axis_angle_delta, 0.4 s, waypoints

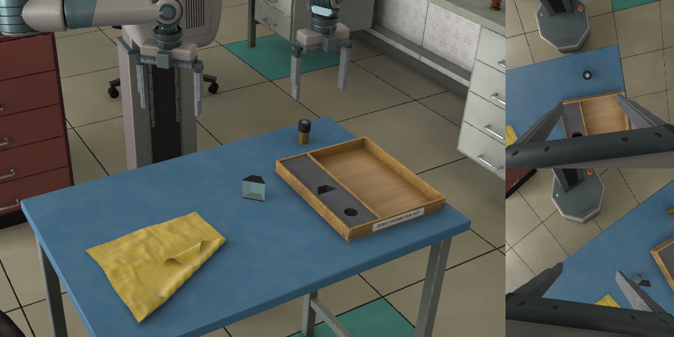R 546 -193 1037, -1 0 -100, 65 76 0, 128. L 620 188 1042, 0 0 -100, 0 100 0, 128. Base. Camera 2090 -746 1893, -75 38 -54, 44 90 2

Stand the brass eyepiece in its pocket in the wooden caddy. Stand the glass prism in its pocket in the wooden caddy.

right position: 6.0 4.1 -2.9; rotation: 0.01 -0.02 -1.00 27.1
left position: -2.8 0.0 -4.5; rotation: -0.99 -0.03 0.14 0.1
